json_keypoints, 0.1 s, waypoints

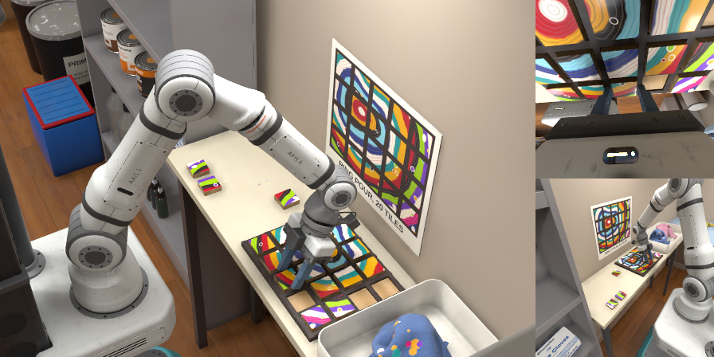R 387 -198 832, -43 1 -90, -2 -100 0, 47. Camera -172 -1079 2057, 37 64 -68, 87 -50 0
{"arm": {"points": [439.0, -199.3, 940.5, 387.9, -165.0, 832.2, 386.4, -231.7, 832.3]}}

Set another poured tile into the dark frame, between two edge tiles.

{"arm": {"points": [440.6, -196.8, 952.3, 390.4, -161.7, 843.9, 387.9, -228.3, 844.0]}}
